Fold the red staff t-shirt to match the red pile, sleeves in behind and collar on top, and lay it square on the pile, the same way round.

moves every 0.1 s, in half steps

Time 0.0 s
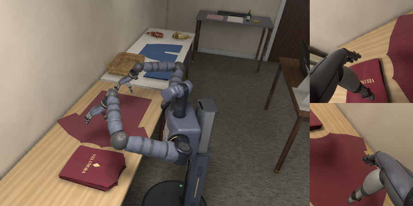C534 R455750639500600500400500492096t515488623i521606624m504606625r487607622l472604602e553712670 L423751554500600500600500508096t515512623i521394624m504394625r487393622l472396602e468724480

hold
B500500502
B500500509
B500500518
L499500498 B500500527
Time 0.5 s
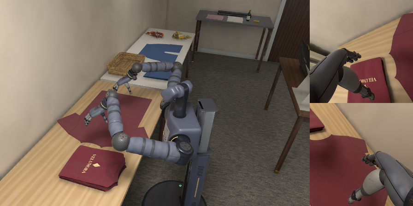C534 R452750635500600500401500488096t515488623i521606624m504606625r487607622l472604602e550712670 L422751549500600500599500512096t515512623i521394624m504394625r487393622l472396602e470724478

R499500496 L499500496 B500500535
B500500542
B500500549
R499498498 L501500498 B500500556
B500500562
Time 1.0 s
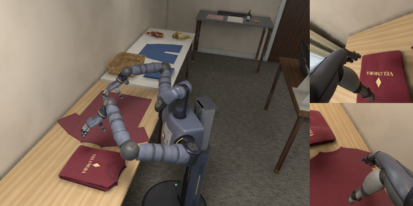C534 R436750613500600500405500470096t515488623i521606624m504606625r487607622l472604602e528712666 L423751523500600500595500530096t515512623i521394624m504394625r487393622l472396602e482724463

B500500566
R499500498 B500500571
B500500575
B500500577
L501500498 B500500579
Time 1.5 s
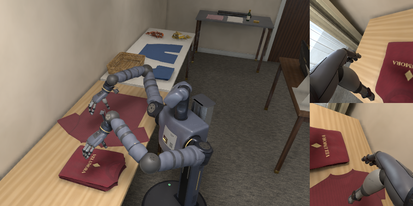C534 R421750575500600500417500444096t515488623i521606624m504606625r487607622l472604602e495712653 L434751485500600500583500556096t515512623i521394624m504394625r487393622l472396602e507724444

B500500580
B500500580
R502500499 B500500579
B500500577
B500500574
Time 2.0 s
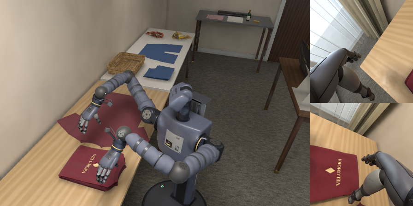C534 R418750531500600500438500422096t515488623i521606624m504606625r487607622l472604602e464712628 L458752450500600500562500578096t515512623i521394624m504394625r487393622l472396602e539724433

B500500570
B500500566
B500500560
B500500554
L499498502 B500500547
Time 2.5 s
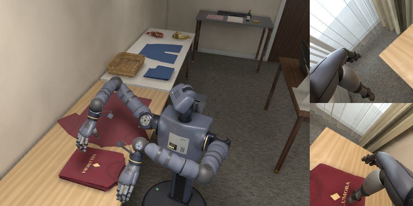C534 R425750498500600500458500409096t515488623i521606624m504606625r487607622l472604602e446712601 L482752428500600500542500591096t515512623i521394624m504394625r487393622l472396602e567724431

B500500540
B500500532
R499498502 B500500523
B500500515
R499500504 L497500503
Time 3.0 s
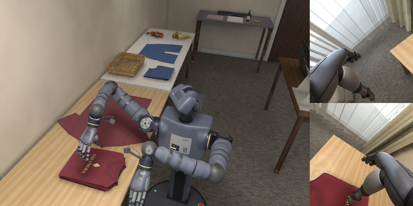C534 R429750486500600500467500406096t515488623i521606624m504606625r487607622l472604602e440712588 L494751421500600500533500594096t515512623i521394624m504394625r487393622l472396602e579724433

B496500501
B488500499
B477500500
B467500500
B458500500
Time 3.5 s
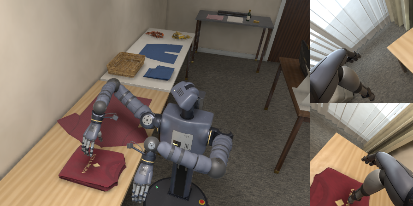C534 R433750497500600500467500406096t515488623i521606624m504606625r487607622l472604602e444712597 L497752432500600500533500594096t515512623i521394624m504394625r487393622l472396602e582724442

B451500499
B445500499
B440500499
L502498501 B436500500
B434500500
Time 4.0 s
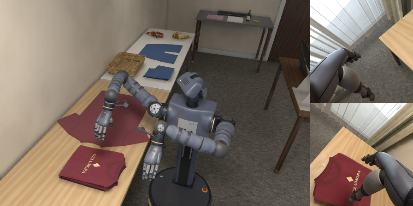C534 R443750524500600500467500406096t515488623i521606624m504606625r487607622l472604602e454712627 L506752460500600500533500594096t515512623i521394624m504394625r487393622l472396602e592724471

B434500500
B435500499
B438500499
B443500499
B450500500
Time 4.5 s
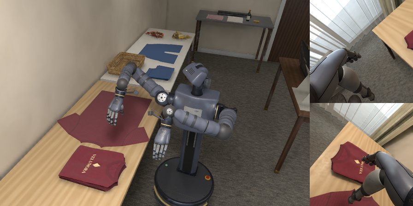C534 R455750561500600500467500406096t515488623i521606624m504606625r487607622l472604602e466712660 L519751497500600500534500594096t515512623i521394624m504394625r487393622l472396602e604724504

B457500500
B465500500
B475500500
B485500500
hold
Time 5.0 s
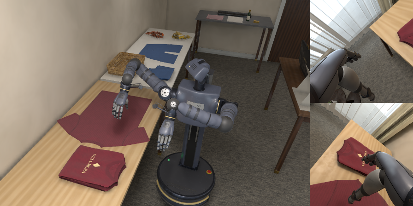C534 R460750575500600500466500406096t515488623i521606624m504606625r487607622l472604602e472712677 L524751511500600500534500594096t515512623i521394624m504394625r487393622l472396602e610724520

hold
hold
hold
hold
hold
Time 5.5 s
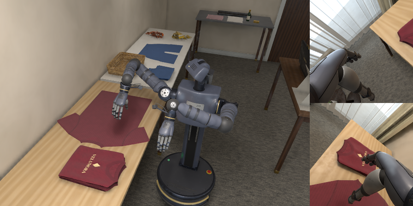C534 R460750574500600500467500406096t515488623i521606624m504606625r487607622l472604602e472712677 L524751510500600500533500594096t515512623i521394624m504394625r487393622l472396602e610724520

hold
hold
B500500498
B500500493
B500500485
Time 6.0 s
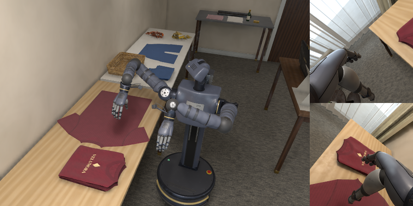C534 R460750576500600500465500406096t515488623i521606624m504606625r487607622l472604602e472712678 L522751511500600500535500594096t515512623i521394624m504394625r487393622l472396602e609724520

B500500478
R499500502 B500500471
B500500465
L499500502 B500500458
B500500452
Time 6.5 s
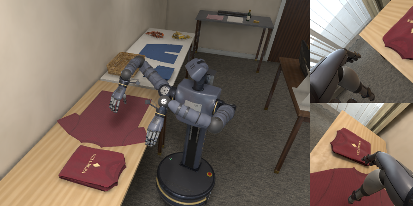C534 R453750594500600500453500412096t515488623i521606624m504606625r487607622l472604602e479712692 L507751521500600500547500588096t515512623i521394624m504394625r487393622l472396602e595724519

B500500447
R499500502 B500500442
B500500437
B500500432
L501498502 B500500429
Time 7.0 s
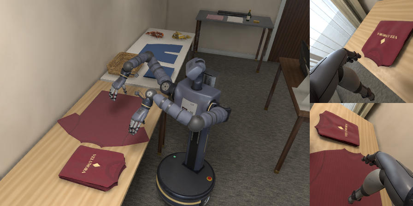C534 R449750629500600500433500426096t515488623i521606624m504606625r487607622l472604602e496712716 L483752545500600500567500574096t515512623i521394624m504394625r487393622l472396602e570724521

B500500425
B500500423
R502498501 L500500500 B500500420
B500500419
B500500418
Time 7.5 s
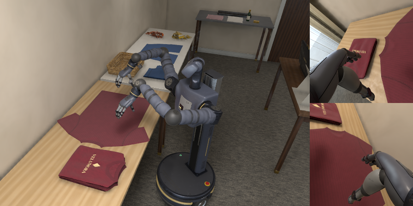C534 R455750672500600500414500449096t515488623i521606624m504606625r487607622l472604602e526712741 L462751581500600500586500551096t515512623i521394624m504394625r487393622l472396602e538724533

B500500418
B500500418
B500500419
B500500420
B500500423
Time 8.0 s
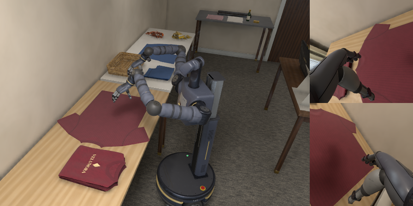C534 R475750712500600500402500478096t515488623i521606624m504606625r487607622l472604602e564712755 L453751624500600500598500522096t515512623i521394624m504394625r487393622l472396602e510724554

B500500426
B500500429
B500500433
R499500498 B500500438
B500500443
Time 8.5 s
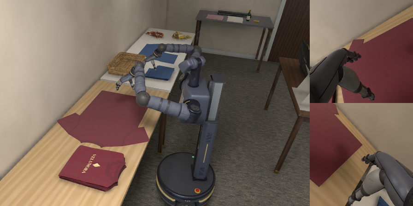C534 R500750739500600500400500504096t515488623i521606624m504606625r487607622l472604602e598712758 L456751660500600500600500496096t515512623i521394624m504394625r487393622l472396602e493724579

B500500448
B500500453
B500500459
L499500498 B500500466
L499500496 B500500473
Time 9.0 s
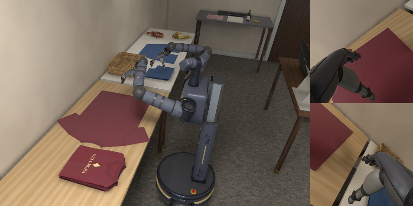C534 R518750753500600500402500520096t515488623i521606624m504606625r487607622l472604602e620712755 L463751681500600500598500480096t515512623i521394624m504394625r487393622l472396602e486724596

R498500499 B500500480
B500500487
R497500497 L499500498 B500500494
hold
hold
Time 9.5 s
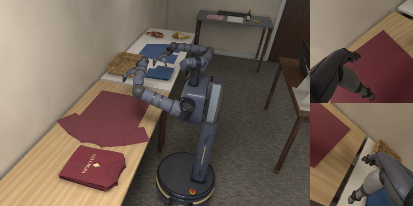C534 R522750755500600500403500524096t515488623i521606624m504606625r487607622l472604602e625712754 L465751685500600500597500476096t515512623i521394624m504394625r487393622l472396602e484724601

hold
hold
hold
R500494500 L500494500
R500482500e500482500 L500482500e500482500
R500468500e500466500 L500468500e500466500
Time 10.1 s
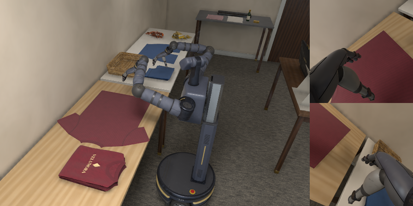C534 R522747755500600500403500524096t515488623i521606624m504606625r487607622l472604602e625710754 L464748685500600500597500476096t515512623i521394624m504394625r487393622l472396602e484723601

R501456498e500458500 L501456498e500458500
R501448498e498458501 L501448498e502454501
R500452500e500458500 L500452500e502456501
R500462500e500460500 L500460500e500460500
R500462500e500460500 L500462500e500460500
